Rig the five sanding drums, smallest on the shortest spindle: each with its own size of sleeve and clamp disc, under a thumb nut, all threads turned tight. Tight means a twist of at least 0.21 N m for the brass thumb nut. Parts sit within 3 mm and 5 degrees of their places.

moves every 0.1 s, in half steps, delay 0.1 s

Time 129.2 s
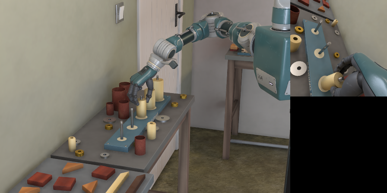C520 R499664700495600506412499453032t514521624i523567625m506568625r490543556l478541551e578601769

R502502499
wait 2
R502500499t501509498i500498499m500494498
R502498499t500501500i500501500m500500501
R502496499t500499500m500501500
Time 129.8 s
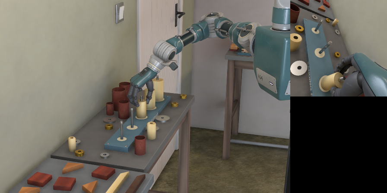C520 R499665700495600506412499453033t514519624i524567625m506569625r490543556l478541551e578601769

R503494498t500499500i500502500m500502500
R503484498t500498500i500502500m500502499
R503472493t500498500i500503500m500503500
R509458472t500493500i500511500m500510500r500498503l500499502
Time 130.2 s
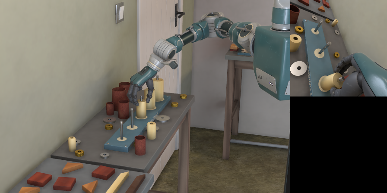C520 R499661700495600506412499453039t514517624i524570625m506572625r490543556l478541551e579601769

R514454445497500499500t501494500i500511500r500497504l501498505
R522468417496500498500t501497500r500498507l500499504
R525486398495500496500
R527502390495500496500r500499503l500500502
